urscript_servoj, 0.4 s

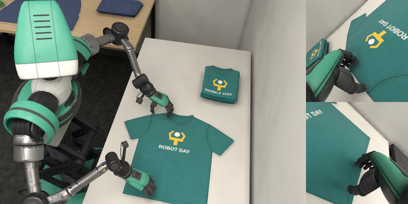R joints 22 48 -22 125 29 -81 40, 482 -222 39, 0 0 -100, 100 0 0, 62, tips 15 8 125, 21 85 126, 4 86 125, -12 86 122, -27 87 109. L joints 79 65 -87 125 40 -66 71, 483 187 42, 0 -1 -100, -100 0 0, 62, tips 15 -8 125, 21 -85 126, 4 -85 125, -12 -86 122, -27 -88 109. Torso joints 220. Base. Camera 656 -787 1268, -14 64 -75, 98 21 0
servoj([0.3823, 0.8347, -0.3791, 2.1837, 0.5077, -1.4099, 0.6917]) # right
rq_move(91) # right
set_thumb([0.015, 0.008, 0.125]) # right
set_index([0.021, 0.085, 0.126]) # right
set_middle([0.004, 0.086, 0.125]) # right
set_ring([-0.012, 0.086, 0.122]) # right
set_little([-0.027, 0.087, 0.109]) # right
servoj([1.3852, 1.1380, -1.5234, 2.1874, 0.6948, -1.1568, 1.2338]) # left
rq_move(90) # left
set_thumb([0.015, -0.008, 0.125]) # left
set_index([0.021, -0.085, 0.126]) # left
set_middle([0.004, -0.085, 0.125]) # left
set_ring([-0.012, -0.086, 0.122]) # left
set_little([-0.027, -0.088, 0.109]) # left
set_torso([0.220])
set_base([0.000, 0.000, 0.0000])

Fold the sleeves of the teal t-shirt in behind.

servoj([0.3733, 0.8405, -0.3750, 2.1819, 0.5112, -1.3981, 0.6864]) # right
rq_move(90) # right
set_middle([0.004, 0.085, 0.125]) # right
servoj([1.3801, 1.1322, -1.5249, 2.1859, 0.6867, -1.1576, 1.2397]) # left
set_base([0.000, 0.000, 0.0002])
